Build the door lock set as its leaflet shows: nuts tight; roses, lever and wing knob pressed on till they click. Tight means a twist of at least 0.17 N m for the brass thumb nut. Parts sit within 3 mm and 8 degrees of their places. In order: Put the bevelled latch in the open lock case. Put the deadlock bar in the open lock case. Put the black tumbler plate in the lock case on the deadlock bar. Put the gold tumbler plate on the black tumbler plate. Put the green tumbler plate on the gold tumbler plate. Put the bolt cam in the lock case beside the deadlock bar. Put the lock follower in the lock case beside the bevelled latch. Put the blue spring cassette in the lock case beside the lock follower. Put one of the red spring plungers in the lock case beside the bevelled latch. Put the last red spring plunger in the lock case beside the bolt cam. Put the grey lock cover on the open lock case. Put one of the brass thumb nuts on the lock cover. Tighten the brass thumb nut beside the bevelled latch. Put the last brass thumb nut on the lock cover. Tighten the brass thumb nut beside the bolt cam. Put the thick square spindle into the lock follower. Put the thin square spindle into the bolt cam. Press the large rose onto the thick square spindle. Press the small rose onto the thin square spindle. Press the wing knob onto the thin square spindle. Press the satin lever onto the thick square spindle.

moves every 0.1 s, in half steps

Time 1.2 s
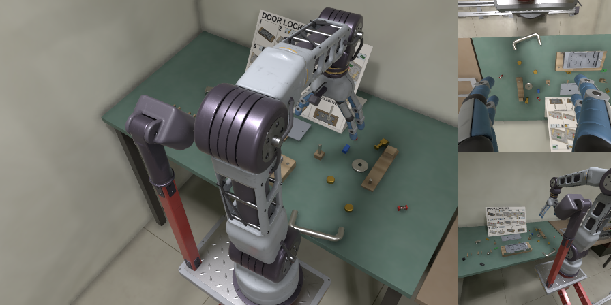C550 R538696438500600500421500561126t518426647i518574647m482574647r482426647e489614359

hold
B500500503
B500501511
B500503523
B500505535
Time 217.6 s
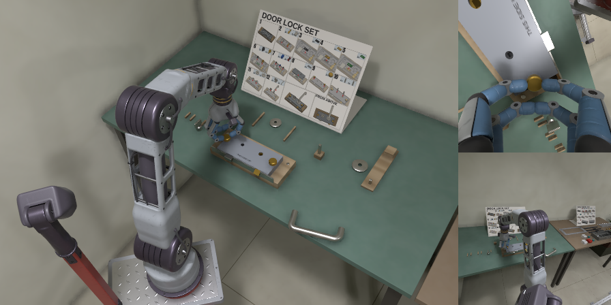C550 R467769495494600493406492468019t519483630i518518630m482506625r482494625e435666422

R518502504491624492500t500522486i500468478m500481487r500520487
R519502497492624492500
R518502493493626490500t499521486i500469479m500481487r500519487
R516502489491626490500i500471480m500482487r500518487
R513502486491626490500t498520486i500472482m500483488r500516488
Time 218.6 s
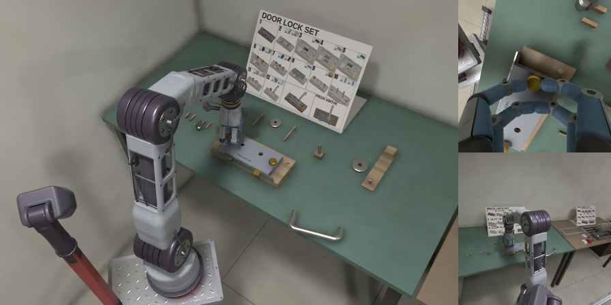C550 R472769490493600493522508597018t518482632i518517630m482506626r482494627e436665419

R489502484490626489500t500513491i500485493m500494496r500506496
R486502487489626491500t501512492i500486494m500495497r500505497
R483504490491624492500t501511492i500488495m500496498r500504497
R480504496491624490500i500488496m500497499r500503498
R478504499491626490500t499511493i500489496
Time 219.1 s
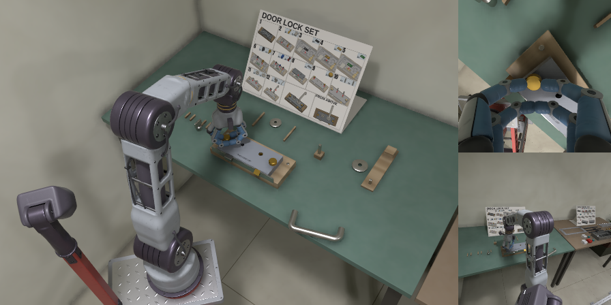C550 R469768487493600494599507511018t519482631i518517630m482506627r482494627e433664415

R480502506491626492500t499511493i500488496m500496498r500504498
R481504509491624492500t499512493i500486495m500495497r500506497
R484504512491624492500
R486504516491626492500r500505497
R489504519491626492500t501511493i500486494
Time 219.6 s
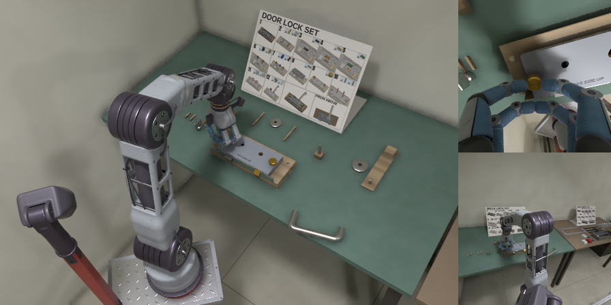C550 R464768489494600494554498416018t517483631i518517631m482506627r482494627e432664415

R494506519491624492500
R498506519492616492500t501510494i500486494m500496498r500504498
R501504513495576496500t500509495i500486494m500497498
R500504504498532499500
hold
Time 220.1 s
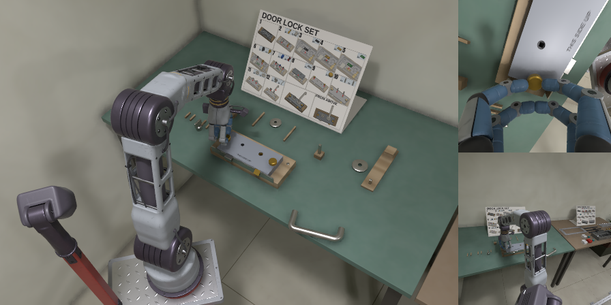C550 R464768492494600493478492403018t518484630i518518632m482506627r482494627e433665418

R500504500
Rt500507496i500489495r500503498
R500504500500496500500t500502499i500496499m500499500r500501500
Rt500499500i500500501m500501500r500499500
R500504500499496502500i500501500
R499504497501488503500t500498500
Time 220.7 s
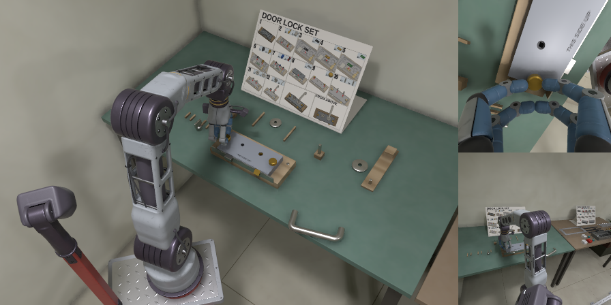C550 R464768492494600493479492403020t518483630i518519631m482507627r482493627e433665418

R500502491504446506500i500501500m500501500r500499500
R500500485506402507500t500496500i500503501m500503500r500497500
R504500482508380508500t500493501i500507500m500510501r500490501
R507500484509376510500t500495500m500512502r500488502
R511500485509374510500t500499500i500503499m500510503r500490502
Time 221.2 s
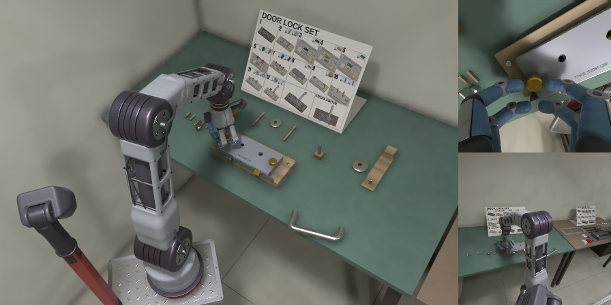C550 R464769489494600493554498416032t518476631i518525632m482515628r482485628e433664416

R514500489509374510500t500502500i500499499m500506502r500494502
R517500490509374510500i500497499
R519502495507374510500i500496500m500502501
R518502499509374508500i500497500
R518502504509374508500
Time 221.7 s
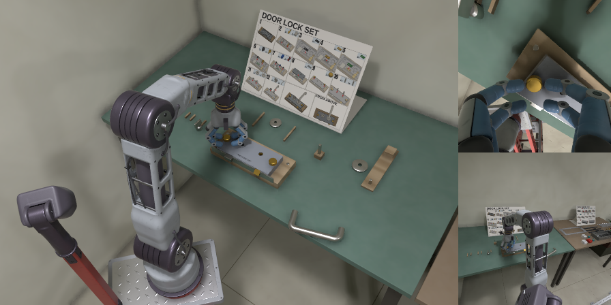C550 R469769487493600493599507513028t518478631i518522631m482521630r482479630e434665416

R516500507509376510500
R515502511507376510500
R513502515507374510500
R510502517509374508500
R505502519509374508500
